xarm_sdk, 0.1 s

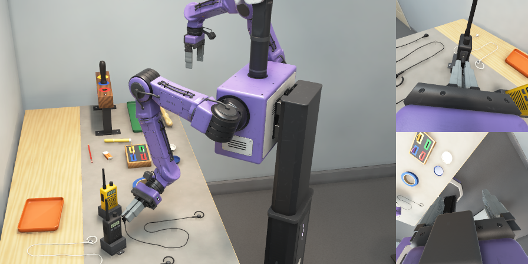R 448 -316 411, 0 0 -100, 0 -100 0, 94. L 342 389 97, 25 87 -42, 96 -28 0, 9. Base. Camera -505 1592 1161, 39 -80 -45, -89 -45 2
right.set_servo_cartesian([448.5, -315.7, 411.2, 179.9, 0.0, 0.0])
right.set_gripper_position(850)
left.set_servo_cartesian([341.7, 388.8, 96.8, 179.7, -65.0, 74.1])
left.set_gripper_position(79)
base.move(0.0, 0.0, 0.0)

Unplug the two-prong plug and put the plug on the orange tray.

right.set_servo_cartesian([447.8, -317.0, 411.1, 180.0, 0.0, 0.0])
left.set_servo_cartesian([333.0, 359.4, 103.7, 179.6, -64.8, 74.2])
left.set_gripper_position(0)
